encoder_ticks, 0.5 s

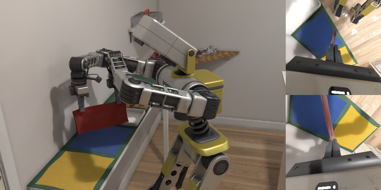R joints 104 29 -86 87 -80 100 -127, 481 -120 222, 4 1 -100, -10 99 0, 2. L joints 107 -9 -80 86 106 -98 104, 307 -129 222, 0 0 -100, -10 100 0, 2. Torso joints 385. Base. Camera 659 1221 856, -30 -86 -40, -94 35 -4
3235,2383,1073,3033,1140,3191,598,2,3263,1944,1135,3031,3255,935,3228,2,385,0,0,2048

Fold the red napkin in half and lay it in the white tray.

3236,2382,1073,3032,1140,3192,598,4,3263,1945,1136,3032,3255,936,3229,4,385,0,0,1853
